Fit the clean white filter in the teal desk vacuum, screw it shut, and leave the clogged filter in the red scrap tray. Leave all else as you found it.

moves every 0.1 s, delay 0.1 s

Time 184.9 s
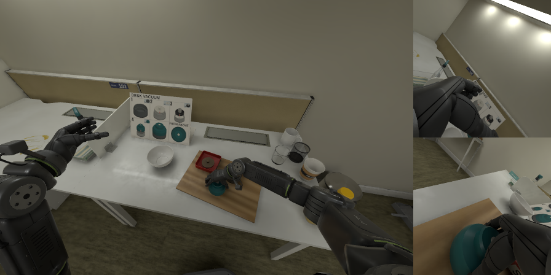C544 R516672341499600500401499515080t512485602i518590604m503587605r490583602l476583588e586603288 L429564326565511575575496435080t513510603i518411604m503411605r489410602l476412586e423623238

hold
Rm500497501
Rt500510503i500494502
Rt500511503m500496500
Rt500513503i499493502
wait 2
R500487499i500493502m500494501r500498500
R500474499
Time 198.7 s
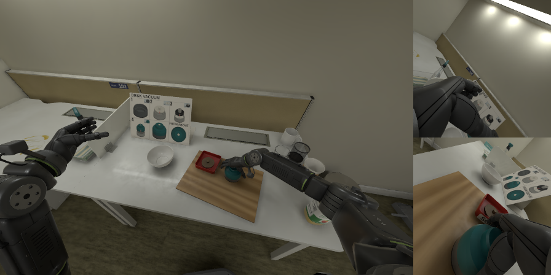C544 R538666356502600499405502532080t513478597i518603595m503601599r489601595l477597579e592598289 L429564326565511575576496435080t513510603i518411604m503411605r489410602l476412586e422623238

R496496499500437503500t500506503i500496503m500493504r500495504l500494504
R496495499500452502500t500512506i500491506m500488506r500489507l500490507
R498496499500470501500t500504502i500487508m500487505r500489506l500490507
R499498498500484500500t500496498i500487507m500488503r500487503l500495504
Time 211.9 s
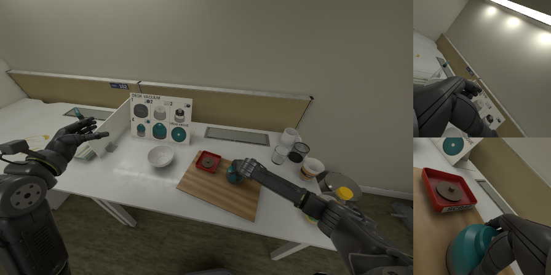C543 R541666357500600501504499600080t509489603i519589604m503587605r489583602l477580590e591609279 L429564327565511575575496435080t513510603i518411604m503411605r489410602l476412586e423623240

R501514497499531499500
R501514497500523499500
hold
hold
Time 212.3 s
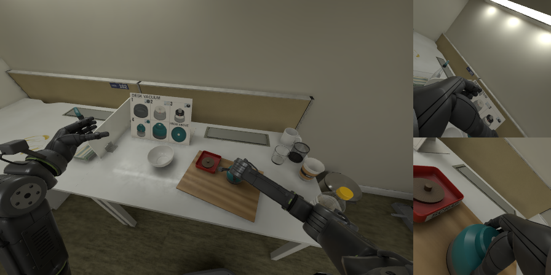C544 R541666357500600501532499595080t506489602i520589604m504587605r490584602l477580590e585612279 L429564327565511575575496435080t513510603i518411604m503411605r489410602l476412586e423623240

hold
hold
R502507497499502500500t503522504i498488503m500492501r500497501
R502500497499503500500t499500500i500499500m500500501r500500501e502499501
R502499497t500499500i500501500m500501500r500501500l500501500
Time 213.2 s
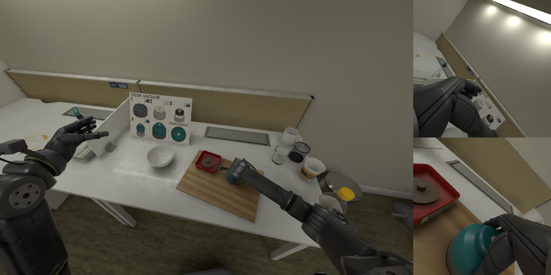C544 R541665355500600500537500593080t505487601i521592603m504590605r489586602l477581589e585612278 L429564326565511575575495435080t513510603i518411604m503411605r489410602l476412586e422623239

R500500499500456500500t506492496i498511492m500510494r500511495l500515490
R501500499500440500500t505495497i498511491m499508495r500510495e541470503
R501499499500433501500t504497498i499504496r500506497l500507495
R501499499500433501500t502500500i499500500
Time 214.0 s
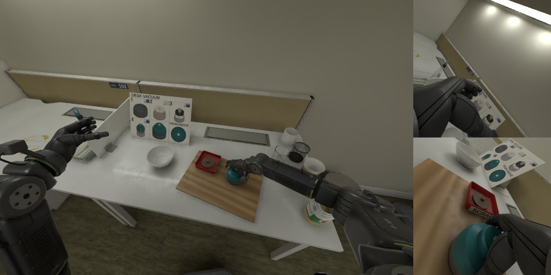C544 R541666354502600498431502573080t512479597i518600597m503601599r489601596l477597579e600595284 L429564326565511575575496435080t513510603i518411604m503411605r489410602l476412586e422623239

R499496502501436502500
R497496500501444503500t500505503i500494504m500494504r500494504l500495504
R497497499500462503500t500511507i500489507m500488507r500488506l500490507
Ri500488507m500487506r500487505l500490507
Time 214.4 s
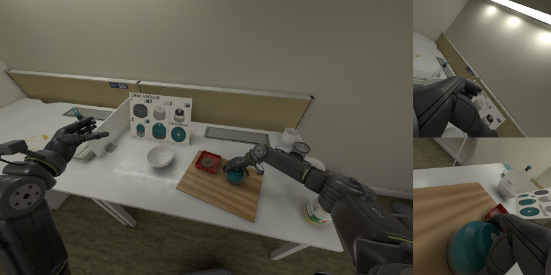C544 R542666355501600500401501512080t512479597i518599598m503600600r489600597l477596580e592594292 L429564326565511575576496435080t513510603i518411604m503411605r489410602l476412586e422623239

R500498499500493500500t500508504i500486504m500487503r500488503l500493504
R500500499t500502501i500498501m500499500r500495501
R501502499500501499500t500517504i500493502m500499500
R501503499500502500500t501534505i500488503m500497500
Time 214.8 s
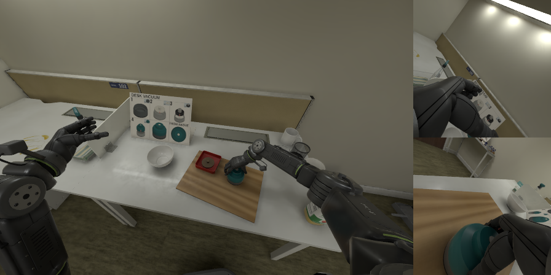C544 R541665355499600500400499496080t512485602i518589604m503586605r490585602l477582589e588594294 L429564326565511575575496435080t513510603i518411604m503411605r489410602l476412586e423623238

R500503499500502500500t502544502i499480504m500491501
Ri499479504m500490501
Rt503543501i499475505m500485501r500496500l499500500
Ri499474505
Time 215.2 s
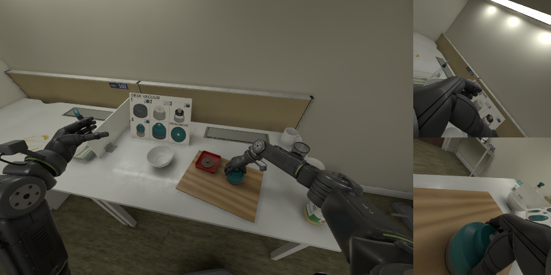C544 R541665355500600500400500497080t511491603i518590604m503588605r490585602l477582589e588594295 L429564326565511575575496435080t513510603i518411604m503411605r489410602l476412586e422623239

hold
R499504499500501500500r500495501
R499509499500504500500
R499514498500508500500
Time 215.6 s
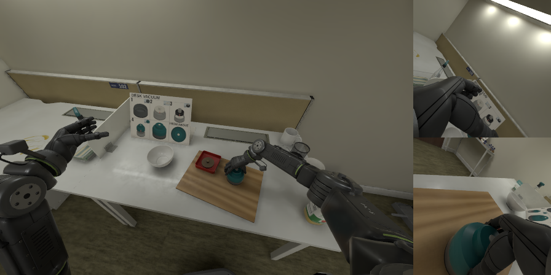C544 R541665355500600500400500497080t511490603i519590604m503587605r489582602l477580590e588594295 L429564327565511575575496435080t513510603i518411604m503411605r489410602l476412586e422623239

R499515498500508500500
R500515499500509500500t504545501m499488500r501496500
R500514499499515500500
R500514500499522500500
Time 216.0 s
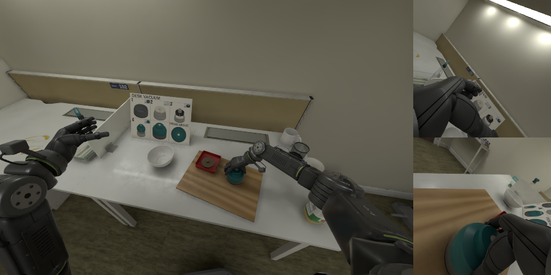C543 R541666356499600501400499508080t506489602i521589604m504587605r490582602l477580590e590595294 L429564327565511575575496435080t513510603i518411604m503411605r489410602l476412586e423623240

R500514499499523500500e514502489
R500514499500520500500
R500514499500516500500t508545502i496476504r500495501
R499514500499514500500
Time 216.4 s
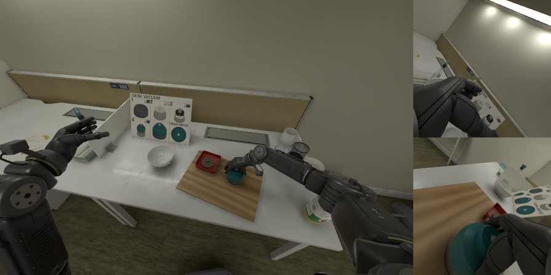C543 R541666356499600501404499527080t503490602i522589604m504587605r490582602l477580590e594595292 L429564327565511575575496435080t513510603i518411604m503411605r489410602l476412586e422623240

R500514500499513500500
R500514500499513499500
R500514500499513499500
R500514500499513499500
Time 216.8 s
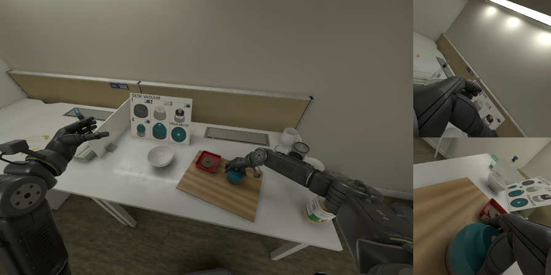C543 R541666356499600501408499539080t500490602i523588605m504587605r490582602l477580590e597594291 L429564327565511575575496435080t513510603i518411604m503411605r489410602l476412586e422623240

R500502502500500500500
hold
Rt514543503r500496500
Rt510543503m500489501
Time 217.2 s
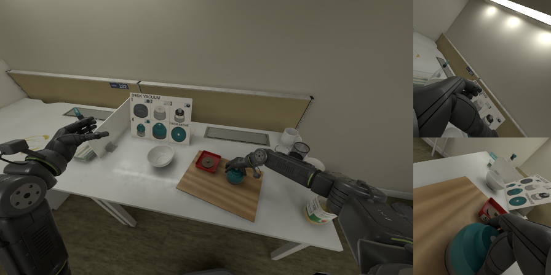C544 R541666355499600501408499540080t502491602i524588605m503586605r489581603l477580590e598593289 L429564327565511575575496435080t513510603i518411604m503411605r489410602l476412586e422623239

R500503500500501500500t506544502
Rt504539503i495479504m501490501
R499502500500500500500t502517504i498491503m500495501r501498500l500501500
R499501499500498500500t501499500i500499500m500499500r501500500
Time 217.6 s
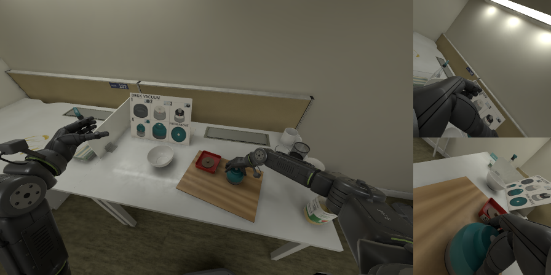C544 R541666356500600501408499539080t503490602i523589604m503587606r489581602l477581590e597593289 L429564327565511575575496435080t513510603i518411604m503411605r489410602l476412586e422623240

R499501498500497500500i500499500m500501500r500501500
R499501498500497500500t499500500i500501500m500502500r500502500l500501499
Rt499501500m500503500r500503500l500502499
R500500498500500500500t500499500i500503499m500504499r500504500l500503498
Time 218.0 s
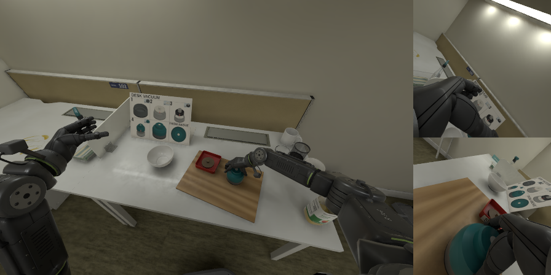C544 R541666355500600501407499536080t503486601i524591604m503589606r489583602l477582589e597593289 L429564326565511575575496435080t513510603i518411604m503411605r489410602l476412586e422623239

R500496499500504500500t505493497i498510494m500509495r500513496l500510494
R500490499500508500500t508489494i496514491m500513492r500515494l500514490
R499482499500512500500t508486491i495513490m500513491r500519489l499515489
R500476499500516500500t502489491i497513490m500513490r500516489l498513488
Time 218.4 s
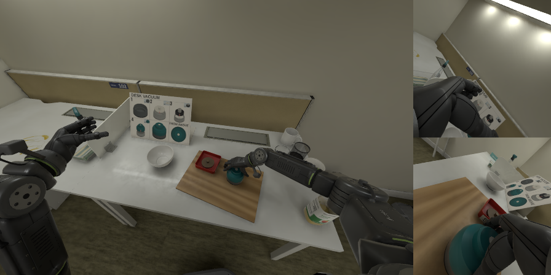C544 R541664355500600501409499541080t509477596i521600599m503599600r489597598l477593581e598593288 L429564326565511575575496435080t513510603i518411604m503411605r489410602l476412586e422623238

R500472499500518500500t502494494i498509492m501509493
R500471499499519500500i499505495r500506495l499504495
R500469498503519501500
R500467496507517502500t501500499m500501499
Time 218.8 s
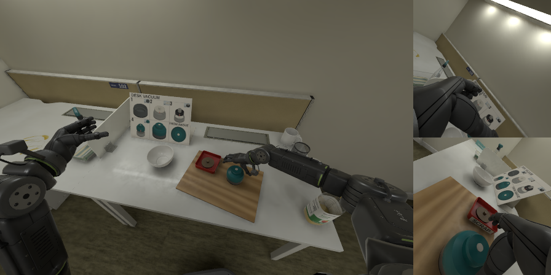C544 R541654355500600501420500560080t512469589i518610590m504610591r489611588l475602574e604587286 L429564326565511575575496435080t513510603i518411604m503411605r489410602l476412586e422623239

R501466488513516503500l499503497
R502466479515514504500
R503468470517513505500l499503496
R504469464517512505500
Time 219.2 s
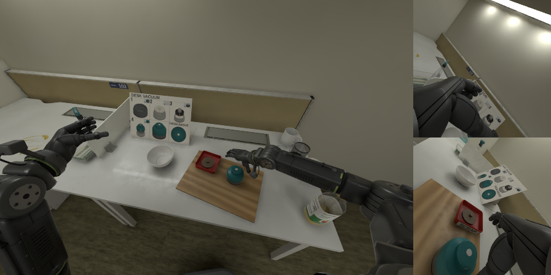C544 R541645351498599514431489571080t512469589i518611590m504611591r489611587l474604571e610585281 L429564326566511575575496434080t513510603i518411604m503411605r489410602l476412586e422623238

R504473464516510505500l500501499
R503478469513508504500
R502486479509505503500
hold
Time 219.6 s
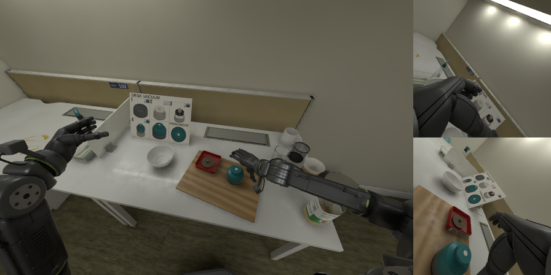C544 R542636341496595531440473575080t512469588i518611590m504611591r489611587l474606569e618585269 L429564326566511575575496434080t513510603i518411604m503411605r489410602l476412586e422623239

hold
R500499498
hold
hold
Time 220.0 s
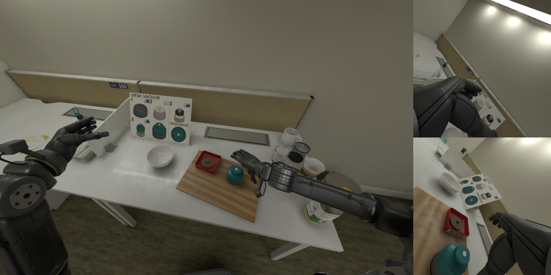C544 R543635340495594534441470575080t512469588i518611590m504611591r489611587l474605569e620585266 L429564326565511575575496435080t513510603i518411604m503411605r489410602l476412586e422623239

hold
hold
hold
hold
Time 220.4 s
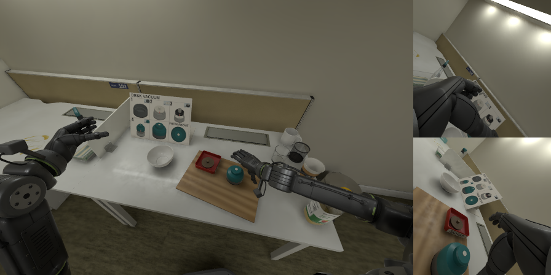C544 R543635340495594534441470575080t512469588i518611590m504611591r489611587l474605569e620585266 L429564326565511575575496435080t513510603i518411604m503411605r489410602l476412586e422623239

hold
hold
hold
hold
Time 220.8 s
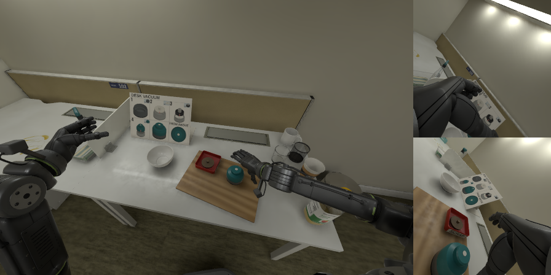C544 R543635340495594534441470575080t512469588i518611590m504611591r489611587l474605569e620585266 L429564326565511575575496435080t513510603i518411604m503411605r489410602l476412586e422623239

done
